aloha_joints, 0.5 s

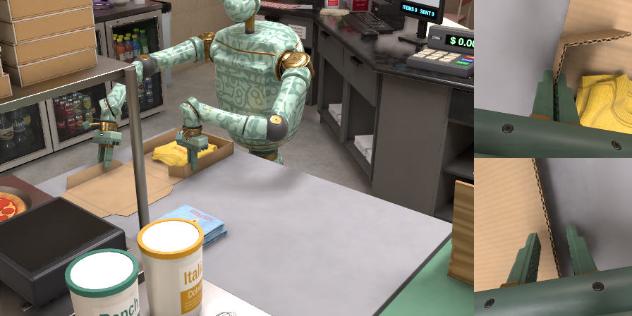R joints 96 15 -108 47 113 -54 45, 722 -126 883, 40 22 -89, 7 -97 -22, 32. L joints 71 26 -65 95 107 -126 109, 516 124 887, 6 1 -100, 8 -100 0, 3. Torso joints 292. Base. Camera 1730 1556 1810, -64 -64 -43, -70 71 -1
[1.245, 0.461, -1.142, 1.662, 1.865, -2.203, 1.902, 0.02, 1.668, 0.254, -1.880, 0.817, 1.979, -0.949, 0.789, 0.29, 0.292, 0.000, 0.000, 0.000]

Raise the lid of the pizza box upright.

[1.246, 0.460, -1.144, 1.661, 1.866, -2.205, 1.902, 0.04, 1.663, 0.265, -1.872, 0.824, 1.983, -0.941, 0.780, 0.23, 0.292, 0.000, 0.000, 0.000]
